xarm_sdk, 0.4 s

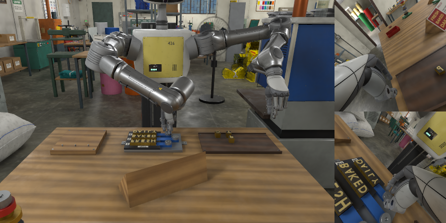R 514 -33 43, -2 1 -100, -99 -16 2, 24, tips 15 31 134, 25 71 135, 7 71 136, -11 47 60. L 604 373 131, 0 -1 -100, -100 9 0, 14, tips 15 -29 134, 16 -73 136, 7 -47 80, -11 -43 71. Base. Camera 1478 -184 478, -93 14 -34, 15 99 0
right.set_servo_cartesian([514.3, -33.0, 43.5, 179.0, 0.6, -80.7])
right.set_gripper_position(195)
right.move_thumb(15.3, 30.7, 133.7)
right.move_index(25.4, 70.6, 135.3)
right.move_middle(6.7, 70.6, 135.6)
right.move_ring(-10.6, 47.0, 60.2)
left.set_servo_cartesian([604.3, 372.9, 131.3, -179.8, -0.3, -95.2])
left.set_gripper_position(115)
left.move_thumb(15.1, -29.4, 134.2)
left.move_index(16.2, -72.6, 135.9)
left.move_middle(7.0, -46.6, 80.1)
left.move_ring(-10.5, -43.5, 71.4)
base.move(0.0, 0.0, 0.0)

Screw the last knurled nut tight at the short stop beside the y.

right.set_servo_cartesian([514.3, -31.8, 43.7, 178.9, -0.2, -37.2])
right.set_gripper_position(241)
right.move_thumb(15.0, 27.8, 133.7)
right.move_index(25.4, 73.7, 135.3)
right.move_middle(6.8, 73.7, 134.9)
right.move_ring(-10.6, 45.3, 67.5)
left.set_servo_cartesian([604.2, 372.5, 131.6, -179.8, -0.2, -95.2])
left.move_thumb(14.9, -29.5, 134.2)
left.move_index(16.0, -72.4, 135.9)
left.move_middle(6.9, -46.6, 80.2)
left.move_ring(-10.5, -43.5, 71.5)
